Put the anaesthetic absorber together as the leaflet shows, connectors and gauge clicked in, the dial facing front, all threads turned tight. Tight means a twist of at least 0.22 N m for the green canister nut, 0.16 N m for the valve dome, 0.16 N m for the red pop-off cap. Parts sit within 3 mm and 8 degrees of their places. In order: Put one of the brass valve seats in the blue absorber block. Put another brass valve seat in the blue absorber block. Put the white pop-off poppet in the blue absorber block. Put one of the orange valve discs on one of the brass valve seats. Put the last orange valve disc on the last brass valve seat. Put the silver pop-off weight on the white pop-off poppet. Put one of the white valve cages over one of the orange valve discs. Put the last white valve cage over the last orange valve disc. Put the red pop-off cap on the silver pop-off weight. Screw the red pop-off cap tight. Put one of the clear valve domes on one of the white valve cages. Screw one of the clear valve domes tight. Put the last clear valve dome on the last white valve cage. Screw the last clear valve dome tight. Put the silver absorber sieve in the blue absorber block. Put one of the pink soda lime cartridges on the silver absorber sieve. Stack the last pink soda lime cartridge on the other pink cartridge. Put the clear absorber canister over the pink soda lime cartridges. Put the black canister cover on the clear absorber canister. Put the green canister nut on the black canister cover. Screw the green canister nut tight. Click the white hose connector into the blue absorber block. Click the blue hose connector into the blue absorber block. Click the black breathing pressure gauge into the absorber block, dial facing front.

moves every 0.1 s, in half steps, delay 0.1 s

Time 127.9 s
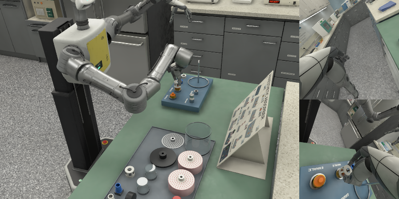C535 R526717600513599508466497594020t515527634i517576635m507549568r489547560e472682511 L541674719499600500400499496104t509510633i525388635m507387635r489387631e461673767

R497508499
R497510499
R497510499
R497508499
R497504499
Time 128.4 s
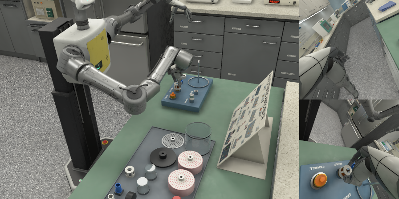C535 R526720600513599508465497594020t515527634i517576635m507549568r489547560e472684511 L541674719499600500400499496104t509510633i525388635m507387635r489387631e461673767

hold
hold
Rt501508499i500491499
Rt500503500i500497500
Rt500499500i500501500
hold
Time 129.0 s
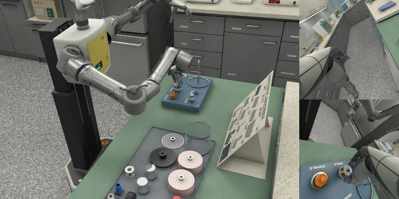C535 R526721600513599508466497594021t515526634i516577636m507549568r489547560e472684511 L541674719499600500400499496104t509510633i525388635m507387635r489387631e461673767

Ri501501500
Rt500499500i500501500
Rt500498500i500502500
hold
Rt500498500m500499503r500499502
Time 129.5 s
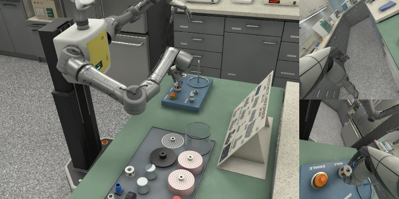C535 R526721600513599508466497594024t514524634i517579636m507549568r489547560e472684511 L541674719499600500400499496104t509510633i525388635m507387635r489387631e461673767

Rt500498500i500499500m500498507r500499505
Ri500499500m500498508r500499506
R497500497500498500500m500499508r500499506
Rm500500506r500499505
R497498499r500498504
